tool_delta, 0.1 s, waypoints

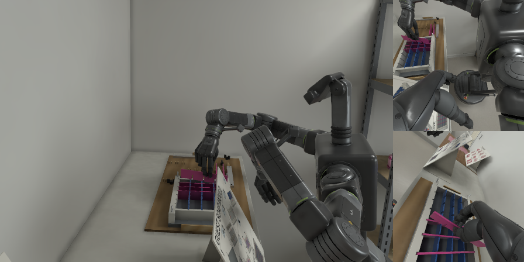R 67 536 1420, -2 100 -3, -36 -3 -93, 0, tips 15 39 124, 24 54 125, 6 54 125, -10 43 56, -22 42 51. L 272 458 1024, 55 81 -18, 13 -30 -95, 96, tips 15 12 123, 21 -106 124, 4 -106 125, -13 -107 122, -28 -104 102. Base. Camera 659, 1 25 97, 100 -4 0

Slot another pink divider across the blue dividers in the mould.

R517554511498501465501t501512496i498493497m500495498r500500500l500500500 L500500500 B500500500
